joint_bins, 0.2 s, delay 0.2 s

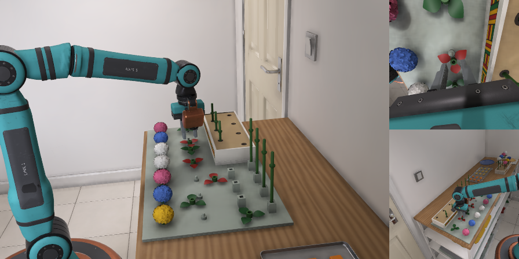R joints -22 -5 110 0 74 100, 561 203 48, 0 0 -100, 98 20 0, 30. Camera 572 -1054 595, 1 92 -39, 100 -3 -7

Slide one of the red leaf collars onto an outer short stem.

128 128 128 128 128 128 69
